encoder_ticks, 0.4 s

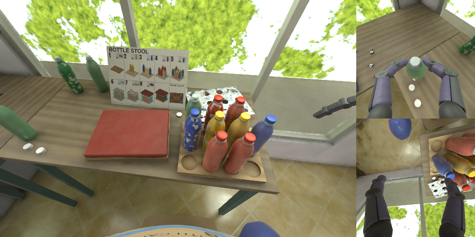R joints 159 54 -135 119 -84 29 70, 332 -402 1128, 14 -5 -99, 29 96 0, 126, tips 0 -74 146, 0 74 147. L joints 117 74 -127 83 -52 -35 -127, 461 717 1026, 45 62 -64, 81 -59 0, 33, tips 0 24 146, 0 -25 147. Torso joints 528. Base. Head 2 49. Camera 96 4 1393, 65 3 -76, 4 -100 0
3857,2664,510,3406,1094,2377,2843,126,0,-74,146,0,74,147,3382,2896,608,2988,1453,1650,606,33,0,24,146,0,-25,147,528,0,0,2048,2074,2608

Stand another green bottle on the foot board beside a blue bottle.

3857,2664,510,3406,1094,2377,2843,126,0,-74,146,0,74,147,3373,2895,606,2985,1466,1652,604,17,0,15,146,0,-18,147,528,0,0,2048,2074,2608
